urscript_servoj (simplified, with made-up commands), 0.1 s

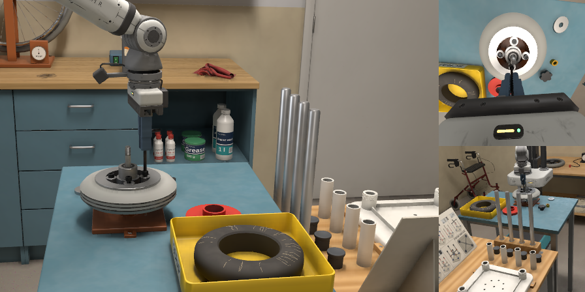R joints -24 30 91 0 59 14, 582 235 166, 1 0 -100, -17 98 0, 5. Torso joints 489. Base. Camera 511 -932 534, 18 94 -30, 98 -18 4
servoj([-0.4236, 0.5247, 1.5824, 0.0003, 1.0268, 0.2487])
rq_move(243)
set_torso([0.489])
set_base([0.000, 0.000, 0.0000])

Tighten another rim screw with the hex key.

servoj([-0.4234, 0.5289, 1.5821, 0.0021, 1.0260, 0.3629])
rq_move(255)
